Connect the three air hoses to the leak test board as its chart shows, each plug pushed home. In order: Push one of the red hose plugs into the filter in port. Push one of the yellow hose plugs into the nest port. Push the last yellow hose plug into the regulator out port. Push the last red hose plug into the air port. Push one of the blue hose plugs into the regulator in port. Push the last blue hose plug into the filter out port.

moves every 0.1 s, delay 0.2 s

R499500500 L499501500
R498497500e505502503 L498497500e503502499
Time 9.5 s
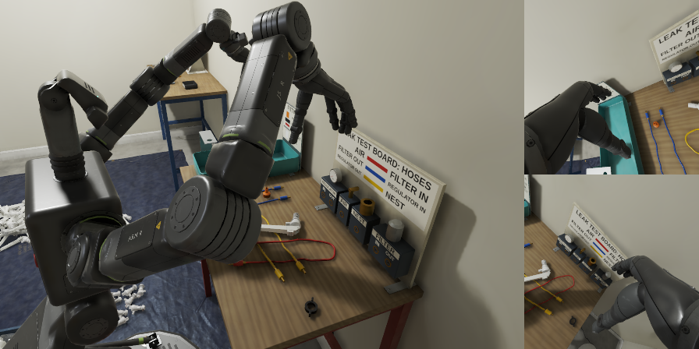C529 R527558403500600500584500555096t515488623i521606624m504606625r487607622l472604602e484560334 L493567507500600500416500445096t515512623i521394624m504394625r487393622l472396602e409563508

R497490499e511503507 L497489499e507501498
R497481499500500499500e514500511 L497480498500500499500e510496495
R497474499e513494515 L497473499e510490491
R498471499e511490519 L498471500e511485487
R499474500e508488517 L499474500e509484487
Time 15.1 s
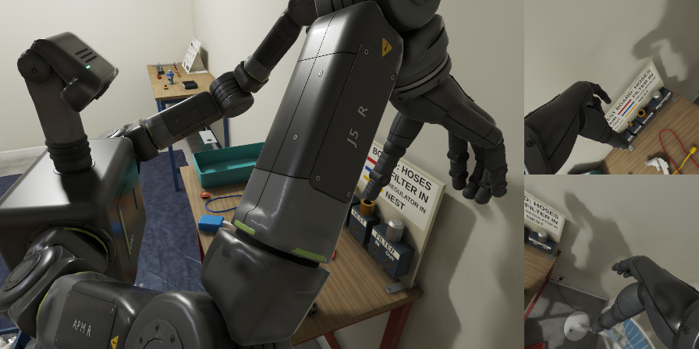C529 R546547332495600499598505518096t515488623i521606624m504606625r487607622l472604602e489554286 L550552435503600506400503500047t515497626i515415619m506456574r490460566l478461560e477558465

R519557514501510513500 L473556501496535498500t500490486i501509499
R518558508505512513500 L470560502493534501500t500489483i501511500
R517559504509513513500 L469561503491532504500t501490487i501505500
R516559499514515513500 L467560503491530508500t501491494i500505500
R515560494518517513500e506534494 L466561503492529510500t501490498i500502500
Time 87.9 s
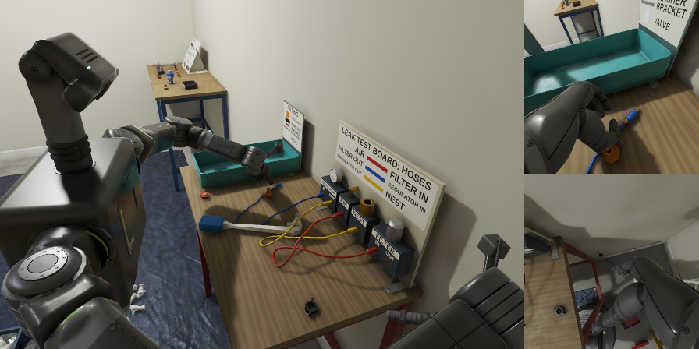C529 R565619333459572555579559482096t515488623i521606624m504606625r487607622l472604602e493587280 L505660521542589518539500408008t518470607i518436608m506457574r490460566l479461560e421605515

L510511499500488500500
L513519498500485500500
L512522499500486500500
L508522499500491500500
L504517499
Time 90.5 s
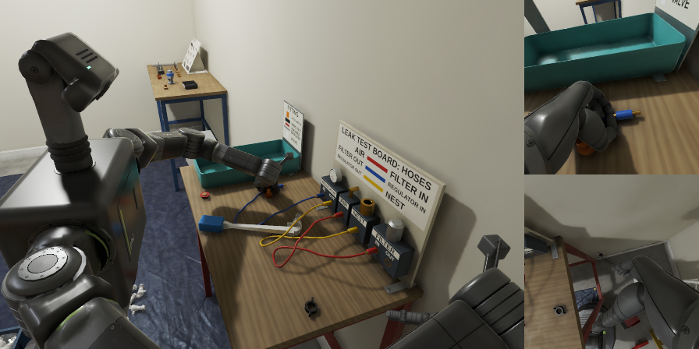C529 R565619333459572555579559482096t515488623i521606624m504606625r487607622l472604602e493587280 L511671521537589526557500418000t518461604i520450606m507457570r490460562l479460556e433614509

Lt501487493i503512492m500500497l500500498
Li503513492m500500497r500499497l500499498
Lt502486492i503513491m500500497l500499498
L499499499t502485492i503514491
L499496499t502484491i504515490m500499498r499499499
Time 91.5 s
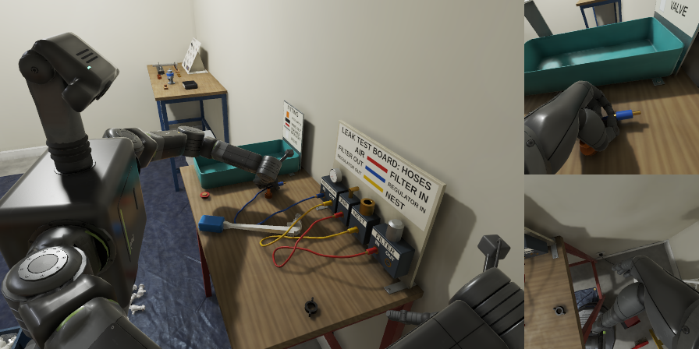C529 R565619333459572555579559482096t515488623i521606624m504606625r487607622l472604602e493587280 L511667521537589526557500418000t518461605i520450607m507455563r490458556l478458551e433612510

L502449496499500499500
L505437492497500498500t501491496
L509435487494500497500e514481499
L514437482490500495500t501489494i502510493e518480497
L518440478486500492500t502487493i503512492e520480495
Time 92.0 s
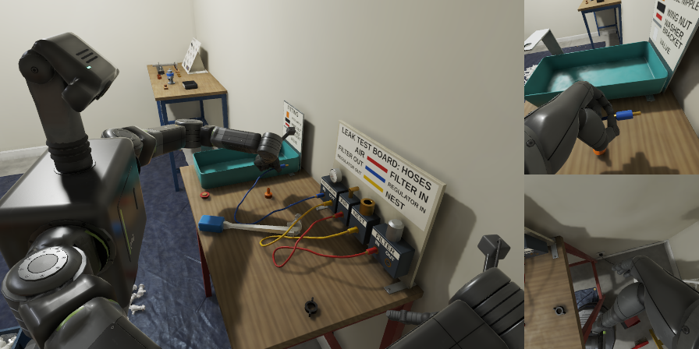C529 R565619333459572555579559482096t515488623i521606624m504606625r487607622l472604602e493587280 L512644520539589523557497418000t518461606i519450607m507455562r490457555l478458551e433605512

L521445473482500489500t502485491i503514490e520482494
L523450468477501487500t502484490i503515489e522485492
L526455463474502486500t502482489i504517487e520485492
L528461459472502485500t502481488i504518486e520486491
L529467455472502484500e519492490
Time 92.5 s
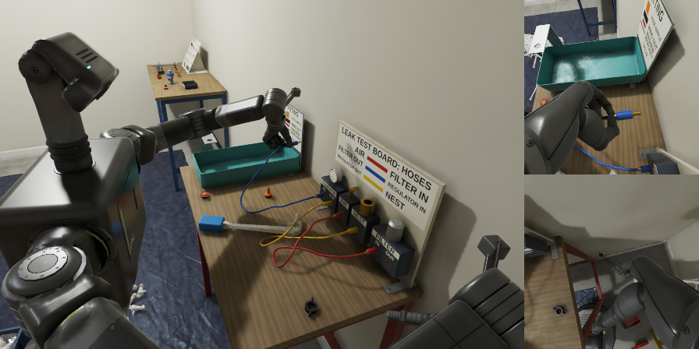C529 R565619333459572555579559482096t515488623i521606624m504606625r487607622l472604602e493587280 L523616506553584497554464424000t518461605i520450607m507455562r490457555l478458551e440596510

L529474451473502484500e520501488
L529480448474503485500
L530486445476504487500
L529493443479504488500
L528498440482504489500t502483490i504516488
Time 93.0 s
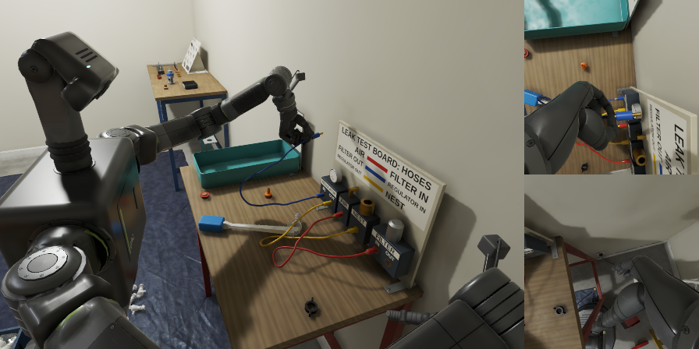C529 R565619333459572555579559482096t515488623i521606624m504606625r487607622l472604602e493587280 L539601482571558461536422449000t518460605i520450607m507455562r490457555l478458551e449594506

L526504439484505491500t502482489i504517487
L524508439487505493500t502486492i503514491
L522514439491505495500t501490494i502511493r499499500
L520519439494505498500t501490495i502510494
L518524439499505501500t501491495i502509494
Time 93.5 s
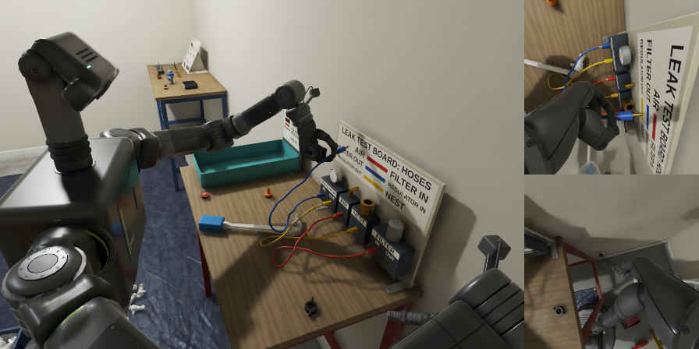C529 R565619333459572555579559482096t515488623i521606624m504606625r487607622l472604602e493587280 L553601452575534443520407471000t518461606i519450607m507455562r490457555l478458551e459602496

L515528442503505504500
L513532442508505506500
L511536445511505508500
L508541448512505509500
L506545452511504509500t501489494i502511493
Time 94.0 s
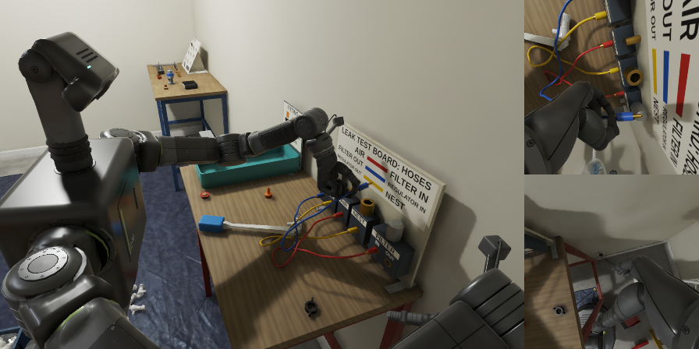C529 R565619333459572555579559482096t515488623i521606624m504606625r487607622l472604602e493587280 L562614423568540438522409466000t518461606i519450608m507455562r489457555l478458551e472606480

L505549458509503506500t502487492i503512491e515504459
L504554463506502504500t502485491i503514490e509510463
L505556472503501502500t502483489i503516488e505515469
L506554480t502482488i504517487
L506544491t502481487i504518486
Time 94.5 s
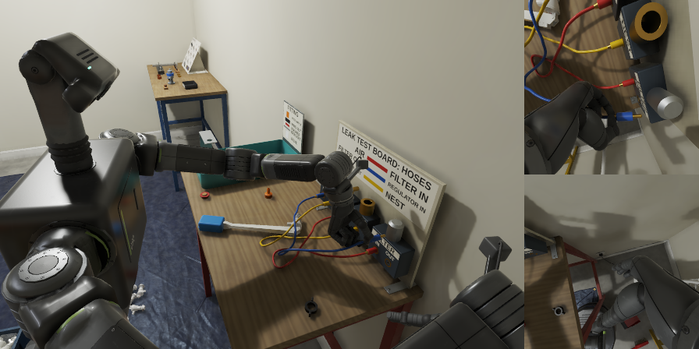C529 R565619333459572556579559482096t515488623i521606624m504606625r487607622l472604602e493587279 L566638401558556442530418451000t518461606i519450608m507455562r489457555l478458551e481608460

L505530497500500500500
L503516501
L500507501t502485491i503515490
Lt502489494i502510493m500500499r500500499l500500499
Lt502491495i502509494
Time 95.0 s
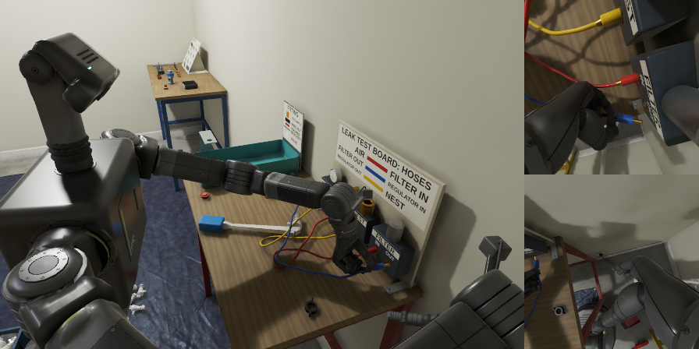C529 R565619333459572556579559482096t515488623i521606624m504606625r487607622l472604602e493587279 L569655397558557442530419450000t517460606i520451607m507455562r489457555l478458551e481614452

Lm499500500
Lm500500501r500500501l501500501
hold
L497500501
L497500502
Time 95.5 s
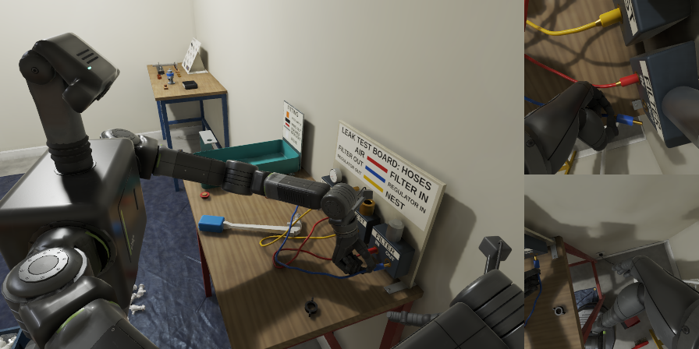C529 R565619333459572556579559482096t515488623i521606624m504606625r487607622l472604602e493587279 L569655398558557442530419450000t516461606i519451607m506455562r490457555l478458550e481614451

hold
hold
hold
L499504504
L500507507
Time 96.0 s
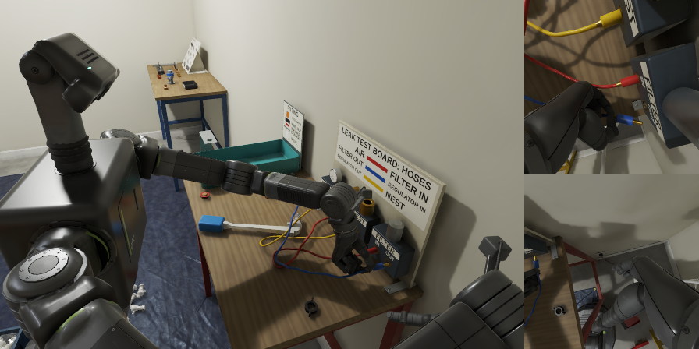C529 R565619333459572556579559482096t515488623i521606624m504606625r487607622l472604602e493587279 L569655398558557442530419450000t516461606i519451607m507455562r490457556l478458551e481614452

L500509510
L500508510t503488494i503510493
L500509510t503486492i503512491
L501509510t503485491i503514490
L502507509t504483489i504515488
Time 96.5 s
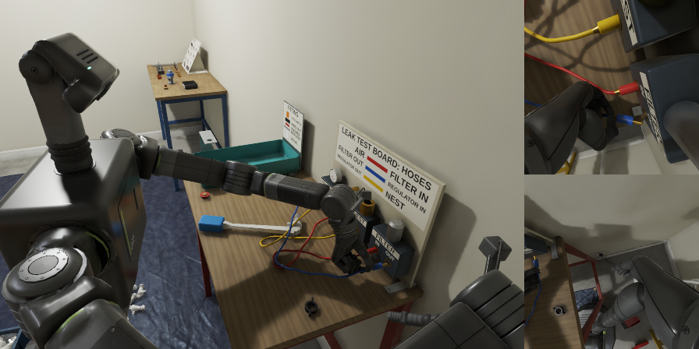C529 R565619333459572556579559482096t515488623i521606624m504606625r487607622l472604602e493587279 L569658401558557442530419450000t516461606i519451607m507455562r490457556l478458551e480616453

L503503507t504481488i504517487
L504501505t504480487i504517486
L504501504
hold
hold
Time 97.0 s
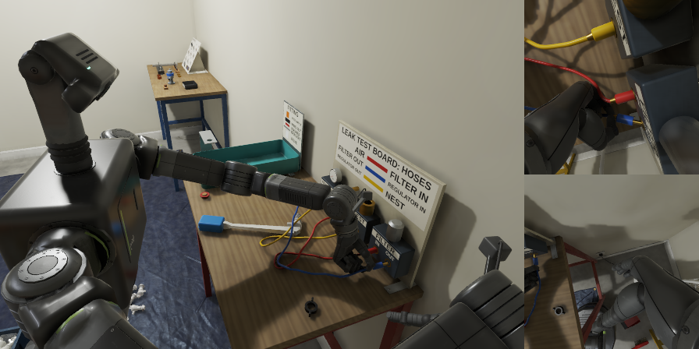C529 R565619333459572556579559482096t515488623i521606624m504606625r487607622l472604602e493587279 L571660403558558442531419450000t516460606i519451607m507455562r490457556l478458551e480616452

L499498500499499499500
L499496499500498499500
L498495497500497499500
L499494496500497499500
L499493495500497499500
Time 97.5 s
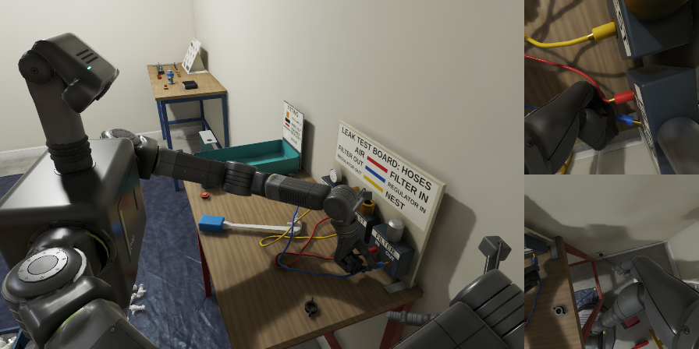C529 R565619333459572556579559482096t515488623i521606624m504606625r487607622l472604602e493587280 L572659403559557443532419451000t516460606i519451607m507455562r490457556l478458551e480616452

L500493495500498499500
L500492495500498499500
L501492495500498499500
L502491495500497499500
L502492496500497499500
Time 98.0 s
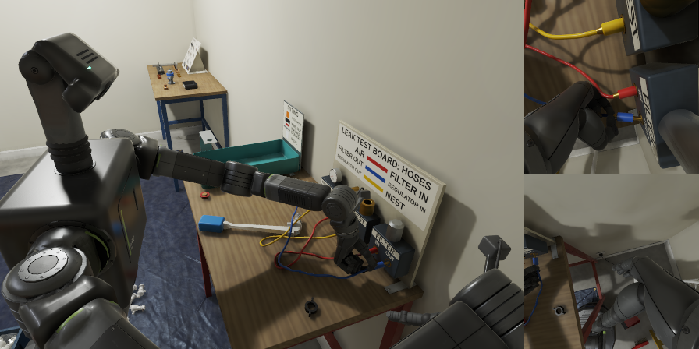C529 R565619333459572556579559482096t515488623i521606624m504606625r487607622l472604602e493587280 L571657401563557447534419453000t516460606i519450607m507455562r490457556l478458551e481615451

L502494497
L501496499
hold
hold
hold
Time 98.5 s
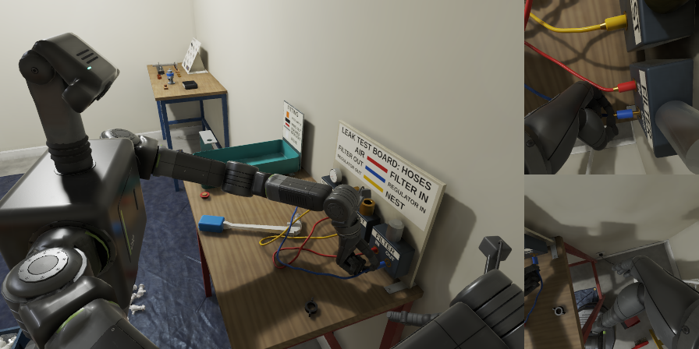C529 R565619333459572556579559482096t515488623i521606624m504606625r487607622l472604602e493587279 L572655399565557450536419454000t516460606i519450607m507455562r490457556l478458551e481614449

L504497501499499503500
L508496502498497506500e509478480
L510495503498497505500e509475480
L510496506e507480486
L509498507e505486487
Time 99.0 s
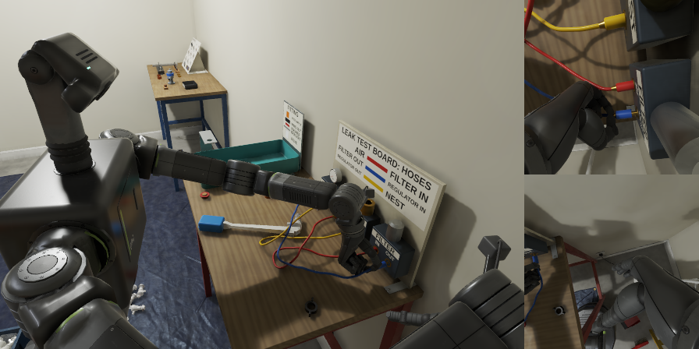C529 R565619333459572556579559482096t515488623i521606624m504606625r487607622l472604602e493587279 L573655399563560450542420457000t516460606i519450607m507455562r490457556l478458551e483611446

L509498509e504488489
L509497508500500499500
hold
hold
hold
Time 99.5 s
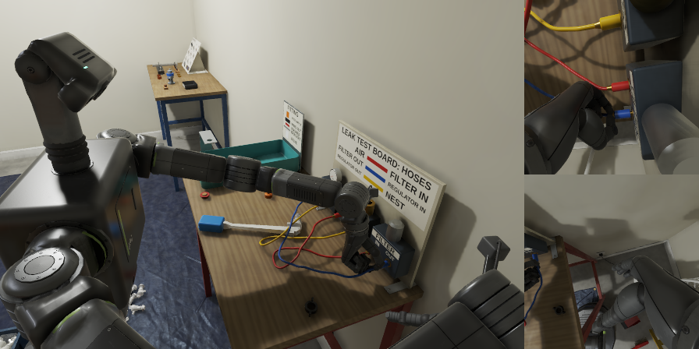C529 R565619333459572556579559482096t515488623i521606624m504606625r487607622l472604602e493587280 L575655400562560450543420458000t516459606i519449607m507455562r490457556l478458551e484607444

L505496507
L503495506
L506496508e503490495
L509497510e504486491
L511497511e504485489
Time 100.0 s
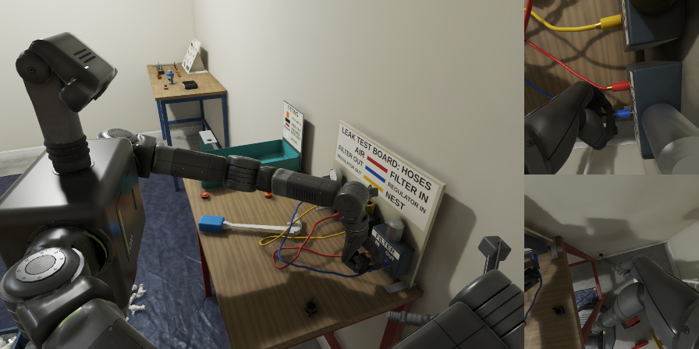C529 R565619333459572556579559482096t515488623i521606624m504606625r487607622l472604602e493587280 L575654400563560451543420458000t516459606i519449607m507455562r490457556l478458551e484607444

L512497512e503488488
L509498509e502492489
hold
hold
hold
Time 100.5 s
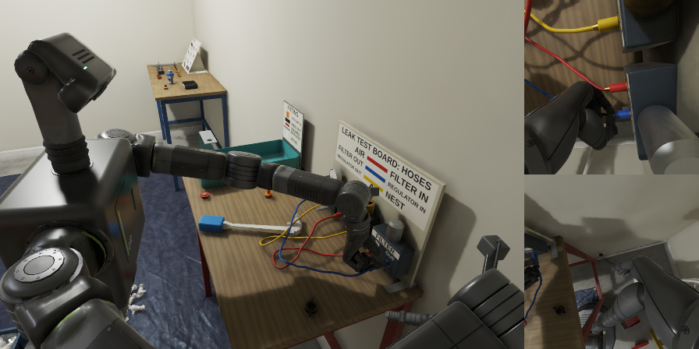C529 R565619333459572556579559482096t515488623i521606624m504606625r487607622l472604602e493587280 L576654400563560451543420458000t516459605i519449607m507455562r490457556l478458551e485604444

hold
L502497504t504484490i504516489m500501501
L496496499t503494495i502506495m500500502r500501502l500500502e500496504
L495497498t502506501i499492500m500503507r500501505l501503505
L496496500t501511503i498487501m499501510r500502505l501504506
L494494502t502511502i497487501r500501505l501502506
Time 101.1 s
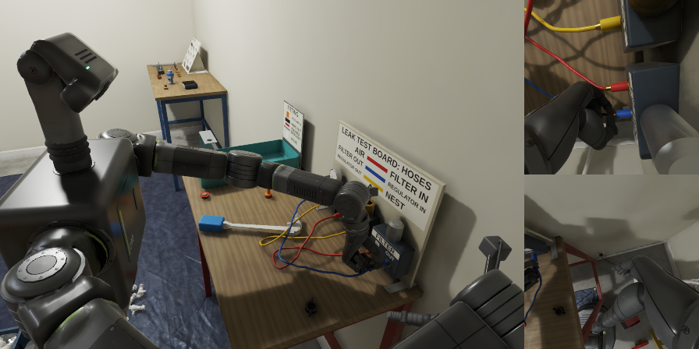C529 R566619333459572556579559482096t515488623i521606624m504606625r487607622l472604602e493587280 L575654400563560451543420458000t516460605i520449607m507455564r490457557l478458552e485604446

L489492504t501508501i498489501m500499506r500501504
L484490507t500502499i498491500m500500502r500501505l500499503e496512509
L480487509m500500501r500501505e493523508
L483485509r500501505e492525503
L484485509500501500500r500500501e494519502
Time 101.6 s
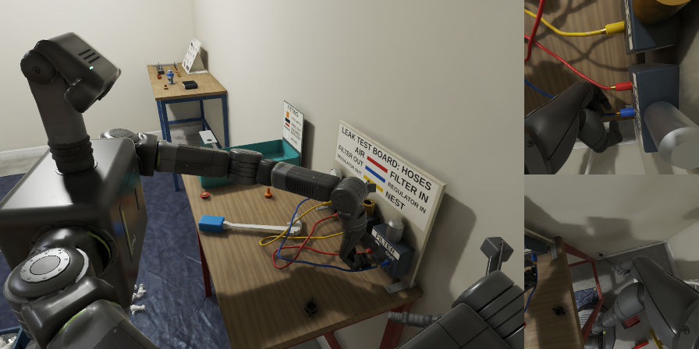C529 R566619333459572556579559482096t515488623i521606624m504606625r487607622l472604602e493587279 L572651401563560450543420457011t518471607i517433608m506456574r490459565l479461559e484604450

L478478514499506500500i500502500r500500498e493511517
L470469522498513499500i500504500r500500498
L464463531498522499500i500505500
L462462535499530499500i500503500e487488545
L462462538502534500500i500502500e487480543
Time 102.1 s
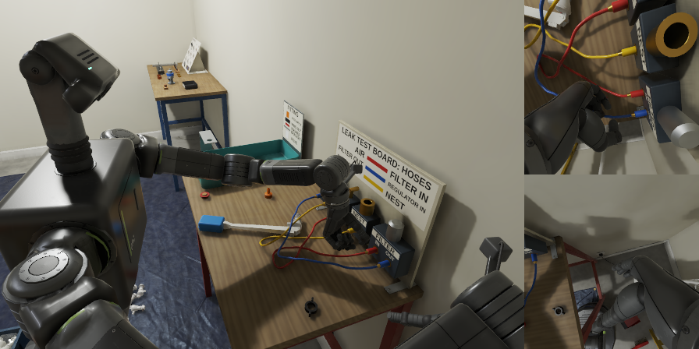C529 R566619333459572556579559482096t515488623i521606624m504606625r487607622l472604602e493587279 L561639408557559443537419454010t517470606i517434608m506456574r490460567l479461560e479613460

L462462538506534499500e488476537
L461463538511532497500e487472535
L461464537515531494500e483462539
L462469534518527489500e478461541
L463471531519524484500e474469538
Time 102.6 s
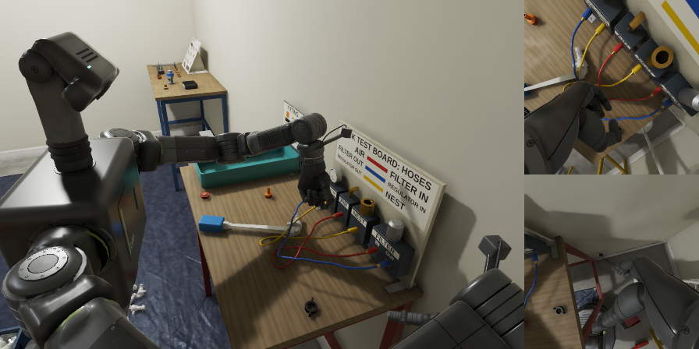C529 R565619333459572556579559482096t515488623i521606624m504606625r487607622l472604602e493587279 L541621426524565427505425434009t517470606i518436608m506456574r490460567l479461560e471605481

L465477527518516480500
L468479524516509478500
L473486519511503483500
L480490514506500490500
L489496508503499496500
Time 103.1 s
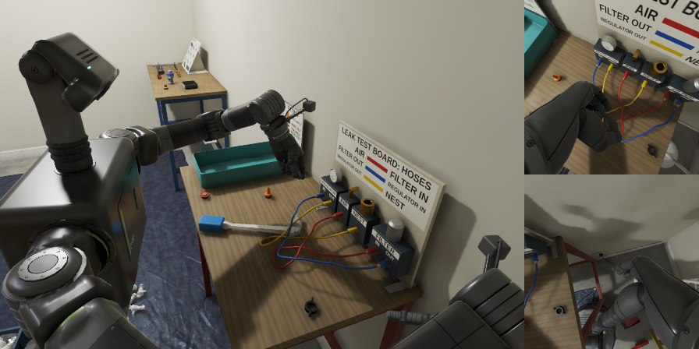C529 R565619333459572556579559482096t515488623i521606624m504606625r487607622l472604602e493587279 L525609441526578443465453419009t517470606i518436608m506457574r490460567l479461560e457593500

L496499502501500499500
hold
hold
hold
hold
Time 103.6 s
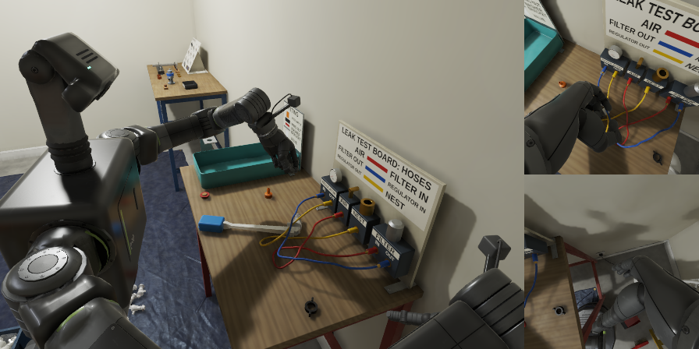C529 R565619333459572555579559482096t515488623i521606624m504606625r487607622l472604602e493587280 L521607443531579446463458417009t517470606i518436608m506456574r490460567l479461560e452592504

hold
hold
hold
L499501499
hold
